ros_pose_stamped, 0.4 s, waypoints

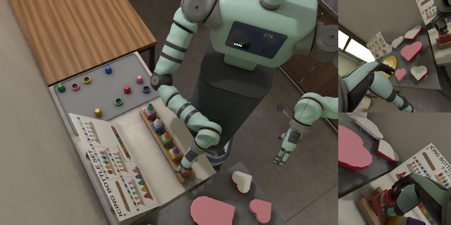R 506 -86 107, 0 0 -100, 88 -48 0, 46, tips 13 10 104, 18 68 105, 4 68 105. L 374 211 245, 0 0 -100, -100 0 0, 81, tips 13 10 103, 18 -89 104, 3 -90 105. Base. Camera 799 -135 1137, -44 -8 -90, -31 95 7
right_pose: {position: {x: 0.5057, y: -0.0863, z: 0.1073}, orientation: {x: 0.861, y: 0.508, z: -0.001, w: 0.002}}
right_gripper: {position: 0.0456}
right_thumb: {thumb_x: 0.0132, thumb_y: 0.0100, thumb_z: 0.1044}
right_index: {index_x: 0.0182, index_y: 0.0682, index_z: 0.1051}
right_middle: {middle_x: 0.0036, middle_y: 0.0682, middle_z: 0.1049}
left_pose: {position: {x: 0.3744, y: 0.2107, z: 0.2446}, orientation: {x: 0.707, y: -0.707, z: 0.000, w: 0.002}}
left_gripper: {position: 0.0806}
left_thumb: {thumb_x: 0.0127, thumb_y: 0.0103, thumb_z: 0.1033}
left_index: {index_x: 0.0178, index_y: -0.0891, index_z: 0.1043}
left_middle: {middle_x: 0.0034, middle_y: -0.0896, middle_z: 0.1052}
base: {forward: 0.0000, left: 0.0000, turn_left: 0.000}

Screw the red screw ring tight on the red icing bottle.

right_pose: {position: {x: 0.5038, y: -0.0869, z: 0.1072}, orientation: {x: 0.585, y: 0.811, z: -0.003, w: -0.002}}
right_gripper: {position: 0.0459}
right_thumb: {thumb_x: 0.0132, thumb_y: 0.0100, thumb_z: 0.1045}
right_index: {index_x: 0.0182, index_y: 0.0680, index_z: 0.1051}
right_middle: {middle_x: 0.0036, middle_y: 0.0689, middle_z: 0.1049}
left_pose: {position: {x: 0.3743, y: 0.2098, z: 0.2447}, orientation: {x: 0.707, y: -0.707, z: 0.000, w: 0.002}}
base: {forward: 0.0000, left: -0.0001, turn_left: 0.000}
